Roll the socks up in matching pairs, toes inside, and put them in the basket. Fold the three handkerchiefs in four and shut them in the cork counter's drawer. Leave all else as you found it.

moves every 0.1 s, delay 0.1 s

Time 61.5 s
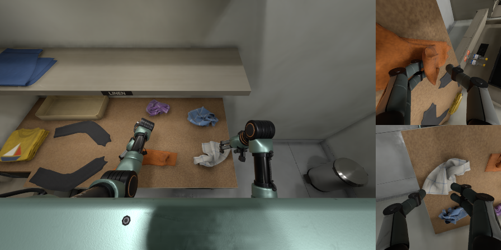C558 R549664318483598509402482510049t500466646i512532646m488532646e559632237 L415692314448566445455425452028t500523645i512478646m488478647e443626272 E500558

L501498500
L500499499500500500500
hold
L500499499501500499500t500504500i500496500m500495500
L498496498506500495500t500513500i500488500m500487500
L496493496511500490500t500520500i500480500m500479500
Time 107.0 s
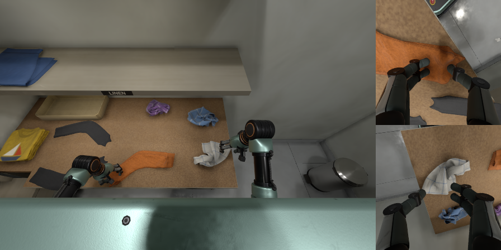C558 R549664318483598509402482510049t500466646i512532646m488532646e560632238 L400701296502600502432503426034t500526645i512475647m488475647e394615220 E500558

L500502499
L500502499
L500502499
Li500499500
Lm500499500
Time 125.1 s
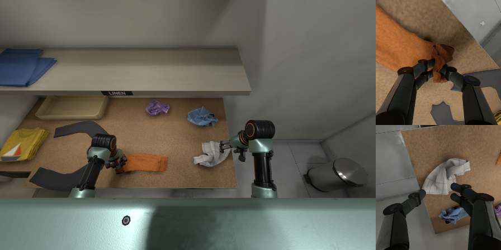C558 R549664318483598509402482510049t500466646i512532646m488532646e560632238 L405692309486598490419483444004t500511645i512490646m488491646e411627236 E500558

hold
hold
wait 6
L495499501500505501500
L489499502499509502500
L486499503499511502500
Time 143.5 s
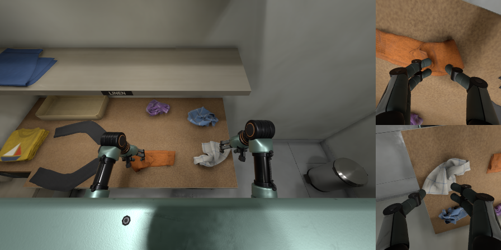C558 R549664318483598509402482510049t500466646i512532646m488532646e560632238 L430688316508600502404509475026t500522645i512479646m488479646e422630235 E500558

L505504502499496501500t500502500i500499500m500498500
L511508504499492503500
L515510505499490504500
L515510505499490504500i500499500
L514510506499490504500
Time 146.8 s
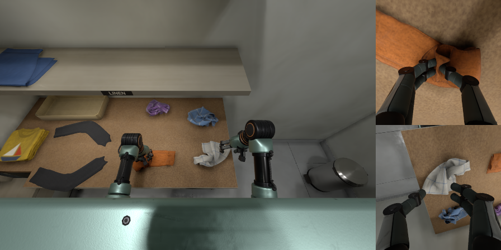C558 R549664318483598509402482510049t500466646i512532646m488532646e559632238 L438701320500600500411500454003t500510646i512491647m488488647e438632241 E500558

Lt500498499i500507499
Lt500499499i500508499m500506499
Lm500507500
hold
Li500504498m500508499
Lt500492497i500508497m500507497
Lt500482492i500516493m500514493
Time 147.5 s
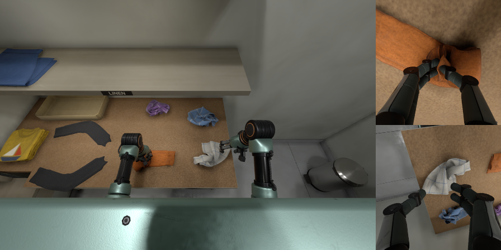C558 R549664318483598509402482510049t500466646i512532646m488532646e559632238 L438700320500600500411501454000t500511647i512496648m488494648e438632241 E500558

Lt500474485i500522488m500520488
Lt500472484i500523487m500522488
Lm500521488
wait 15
L499496499
L498492498
L497489497
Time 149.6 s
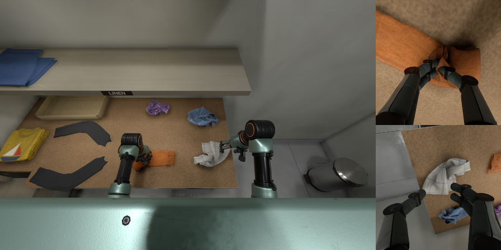C558 R549664318483598509402482510049t500466646i512532646m488532646e559632238 L438700320500600500411500454000t500509646i512497648m488495647e438632241 E500558

L496488497
L496489498
L497489498
L497489498
L497489498
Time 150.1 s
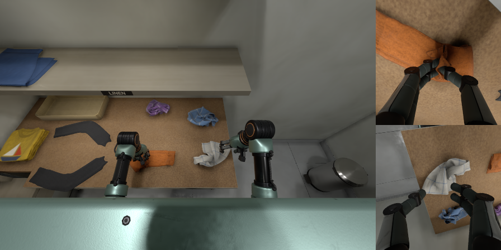C558 R549664318483598509402482510049t500466646i512532646m488532646e560632238 L437695319500600500411500454000t500509646i512498648m488495647e436632239 E500558

L498493498
hold
hold
hold
hold
L494495496500498500500
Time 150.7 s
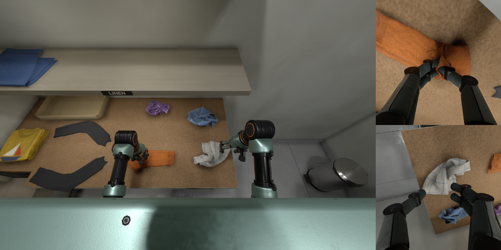C558 R549664318483598509402482510049t500466646i512532646m488532646e560632237 L436692319500600500411500454000t500509646i512498648m488495647e435632239 E500558

L489491494500495500500
L486489492500494500500
L485490492500494500500
L486489492500494500500
L486489492500494500500
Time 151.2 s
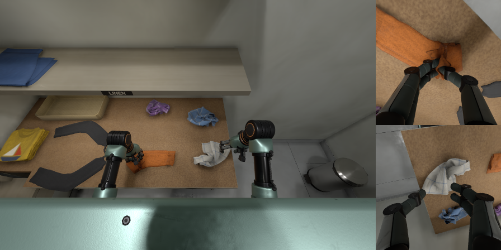C558 R549664318483598509402482510049t500466646i512532646m488532646e560632238 L430688316500600500416500446000t500509646i512498648m488495647e428631237 E500558

L486490492500494500500
L486490492500494500500
L487495492500495500500
L488499491500495500500
L489502491500495500500
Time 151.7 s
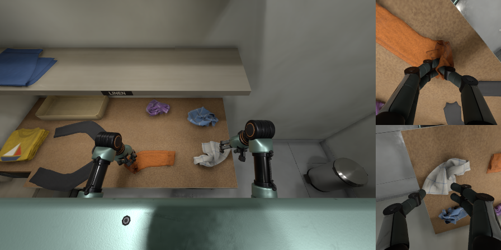C558 R549664318483598509402482510049t500466646i512532646m488532646e560632238 L422684312500600500422500437000t500509646i512498648m488495647e416628232 E500558

L490502490500496500500
L489502490500496500500
L489502491500496500500
L489503491500496500500
L490503491500496500500
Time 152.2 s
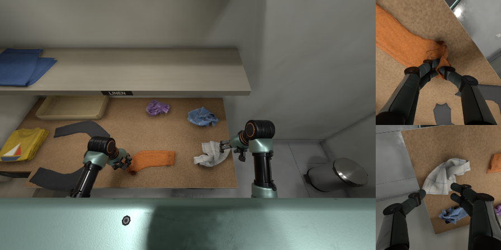C558 R549664318483598509402482510049t500466646i512532646m488532646e560632238 L417686308500600500427500432000t500509646i512498648m488495647e409625229 E500558

L492504491499497501500
L493505492499499502500
L493506493499500502500
L494507493499500502500
L494507492498500502500
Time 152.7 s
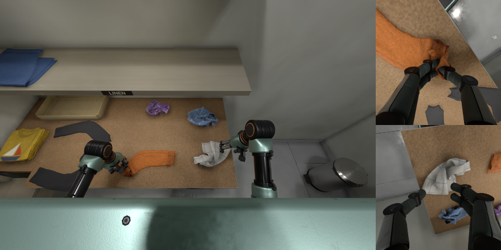C558 R549664318483598509402482510049t500466646i512532646m488532646e560632238 L412689304498600498429497430000t500509646i512498648m488495647e405623226 E500558

L494507492498500502500
L494506493498500502500
L494507493
L494507493499500502500
L494506493499500502500
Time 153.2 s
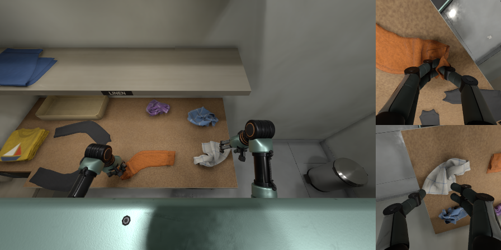C558 R549664318483598509402482510049t500466646i512532646m488532646e560632238 L408693300495600495429493430000t500509646i512498648m488495647e405623225 E500558

L497503495499500501500
L499501497
hold
hold
L498499496499500501500
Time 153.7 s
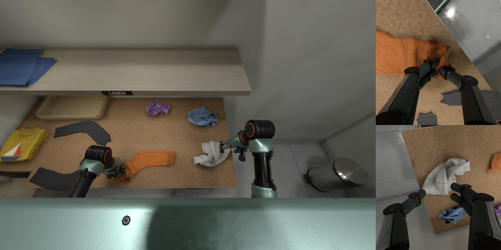C558 R549664318483598509402482510049t500466646i512532646m488532646e560632238 L408694299494600494429492430000t500509646i512498648m488495647e405623224 E500558

L495500494498500502500
L493500492497500503500
L494500493497500503500
L498500497495500506500
L503499502491500509500
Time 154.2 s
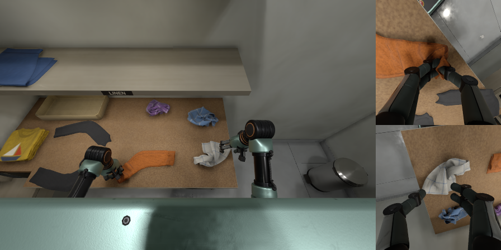C558 R549664318483598509402482510049t500466646i512532646m488532646e560632238 L405695296488599488430483431000t500509646i512498648m488495647e407623225 E500558

L506498505489500511500
L507498505489500511500
L506498505489500511500
L506498505489500512500
L506498504489500512500
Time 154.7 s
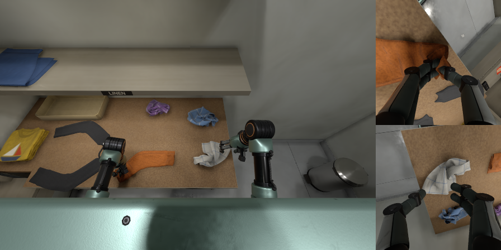C558 R549664318483598509402482510049t500466646i512532646m488532646e559632238 L407694298471591471435459436000t500509646i512498648m488495647e421630235 E500558

L506498504490500511500
L505498504490500511500
L505499504490500511500
L506500504492500508500
L506502505494500506500
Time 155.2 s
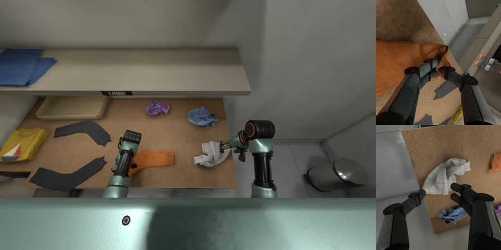C558 R549664318483598509402482510049t500466646i512532646m488532646e559632237 L409694301455577455445436446000t500509646i512498648m488495647e435632248 E500558

L505502504496500505500
L504502504496500504500
L505502504496500504500
L505503504496500504500
L505503504496500504500
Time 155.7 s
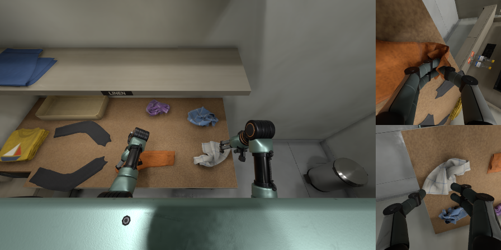C558 R549664318483598509402482510049t500466646i512532646m488532646e559632237 L412695303448568449452427452000t500509646i512498648m488495647e441630258 E500558

L505502504496500504500
L505502504496500504500
L505502505496500504500
L505503505496500504500
L505503504497500504500
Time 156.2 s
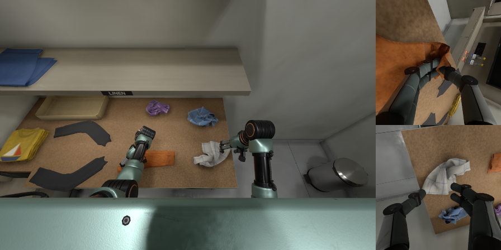C558 R549664318483598509402482510049t500466646i512532646m488532646e559632237 L414697306443560443457420458000t500509646i512498648m488495647e444627267 E500558

hold
L501500500499500501500
L500499499
hold
hold
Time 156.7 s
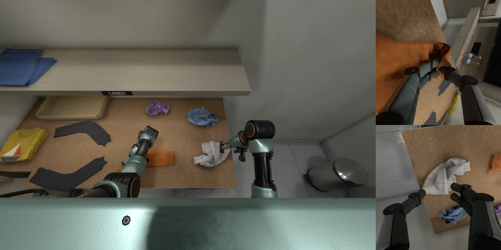C558 R549664318483598509402482510049t500466646i512532646m488532646e559632237 L415697307442557442459418460000t500509646i512498648m488495647e445626270 E500558

L501499500
L502499502
L503500503
L503500502
L502499501
L501499500
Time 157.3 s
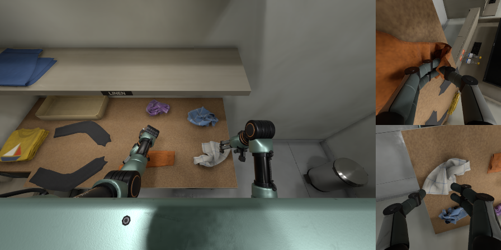C558 R549664318483598509402482510049t500466646i512532646m488532646e559632237 L417697308442557442459418460000t500509646i512498648m488495647e446625272 E500558

hold
hold
L500498499501500499500t500474485i500521488m500520489
L501497500t500482490i500512492m500512493
L501497500501500499500t500499497i500495498m500496498
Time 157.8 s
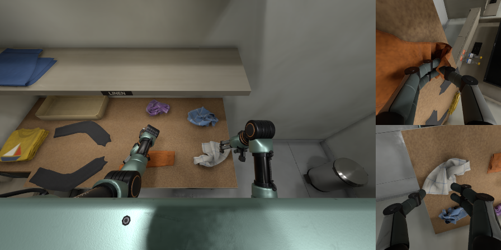C558 R549664318483598509402482510049t500466646i512532646m488532646e559632237 L417697308442558443459419459000t500509646i512498647m488495647e446626271 E500558

L501497500501500499500t500512499i500483499m500486499
L501497500501500499500t500515500i500481500m500485500
L501497500501500499500t500514501i500483500m500486500
L501497500501500499500t500506501i500493501m500494501
L501497499501500499500t500501500i500498500
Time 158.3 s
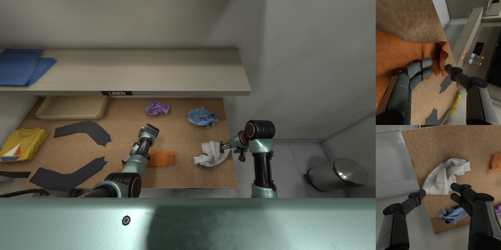C558 R549664318483598509402482510049t500466646i512532646m488532646e559632237 L417696309443560444457420458028t500523645i512478646m488478646e446626270 E500558

L501497500501500499500t500499500i500501500
L501497500502500499500m500501500
L502495501503500497500
L503493502504500495500
L504492503505500495500
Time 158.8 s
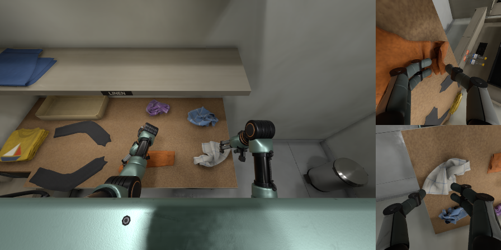C558 R549664318483598509402482510049t500466646i512532646m488532646e559632237 L419694309446565446453424454026t500522645i512479647m488479647e446627266 E500558

L504492503506500495500
L504493503506500494500
L503493503506500494500
L500493500508500492500
L497492496511500489500
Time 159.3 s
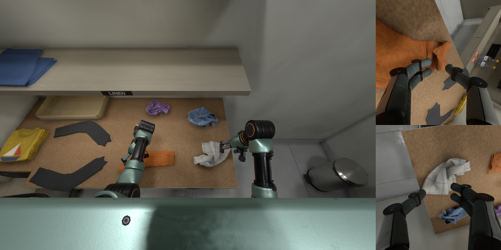C558 R549664318483598508402482510049t500466646i512532646m488532646e559632237 L420691311454577455445436446026t500522645i512479647m488479647e445629260 E500558

L495493494512500488500
L495493494513500488500
L494493495513500488500
L494493494512500487500
L493496493512500487500
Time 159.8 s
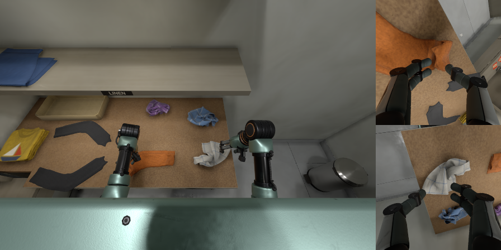C558 R549664318483598509402482510049t500466646i512532646m488532646e560632237 L419688310471592473435460435026t500522645i512479647m488479647e437632248 E500558

L492499491512500487500
L490500490513500487500
L490500490513500487500
L491501489513500487500
L491501489513500487500
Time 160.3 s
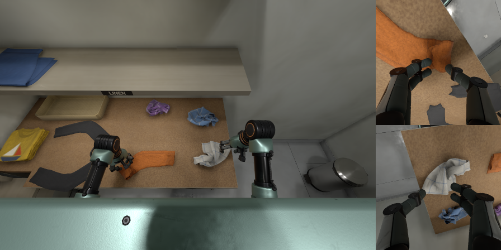C558 R549664318483598509402482510049t500466646i512532646m488532646e560632238 L415688306494600495429492430026t500522645i512479647m488479647e415628232 E500558

L492501490512500487500
L492500491512500487500
L496499494508500491500
L499499497
hold
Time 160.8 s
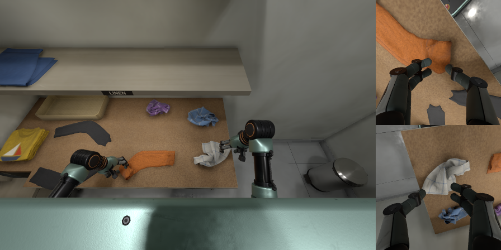C558 R549664318483598509402482510049t500466646i512532646m488532646e560632238 L412688303513598512430518431026t500522645i512479647m488479647e392613220 E500558

hold
L499503496504500496500
L496507492509499491500
L494508490512499489500
L495507491512499489500
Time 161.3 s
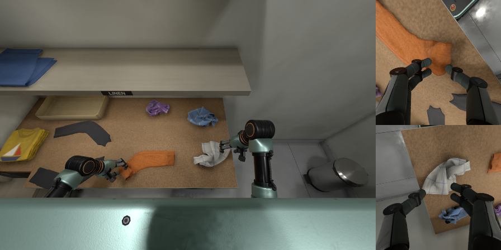C558 R549664318483598509402482510049t500466646i512532646m488532646e560632238 L410690301520596520432529432026t500522645i512479647m488479647e386608217 E500558

L496508491512500488500
L496508492511499489500
L497507496507499494500
L500507499
L503507501
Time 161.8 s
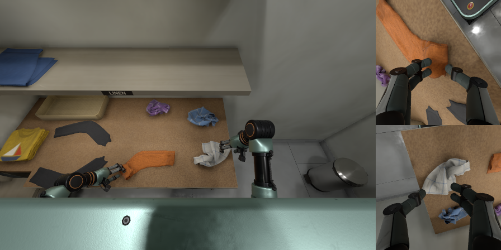C558 R549664318483598509402482510049t500466646i512532646m488532646e560632238 L409695299535587536439550438026t500522645i512479647m488479647e381599212 E500558

L502507501
L502507501
L502506500
L502505499
L501503500
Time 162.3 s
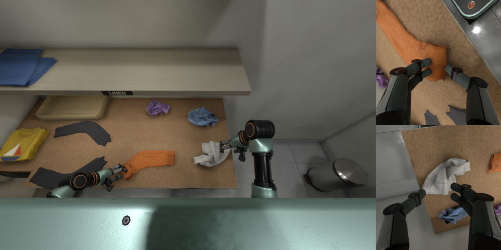C558 R549664318483598509402482510049t500466646i512532646m488532646e560632238 L410699299535587536439550438026t500522645i512479647m488479647e385604212 E500558

L500502499
L500502499
hold
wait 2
L501500500t500496500i500505500m500505500
hold
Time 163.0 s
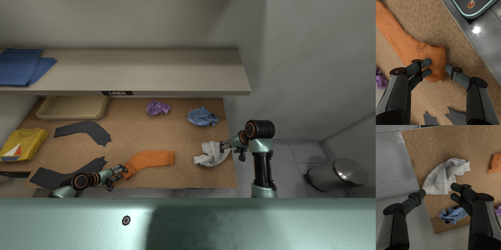C558 R549664318483598509402482510049t500466646i512532646m488532646e560632238 L409700299535587536439550438026t500522645i512479647m488479647e387606212 E500558

L502500500t500496500i500505500m500505500
L502500500t500496500i500505500m500506500
L502501500t500496500i500505500m500506500
L501501500t500496500i500505500m500506500
L501501501t500496500i500505500m500506500
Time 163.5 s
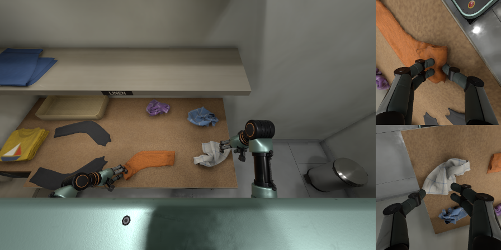C558 R549664318483598509402482510049t500466646i512532646m488532646e560632238 L410701299535587536439550438013t500516645i512486647m488486647e388606212 E500558

Lt500496501i500505500m500506500
L502500500t500496500i500506499m500506499
L501501500t500495500i500506499m500507499
L501501500t500493499i500506499m500507499
Lt500498499i500506499m500507499
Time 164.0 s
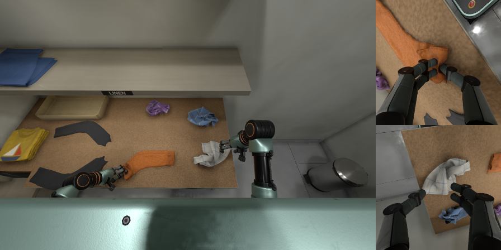C558 R549664318483598509402482510049t500466646i512532646m488532646e560632238 L410701300535587536439550438004t500512646i512490647m488492648e388607212 E500558

Lt500499499i500504499m500503498
Lt500488495i500510496m500511495
Lt500478489i500516492m500517491
Lt500472484i500522488m500523488
Li500521489
Lt500474485
L500500499
L501497499496500504500
L502493500491500508500
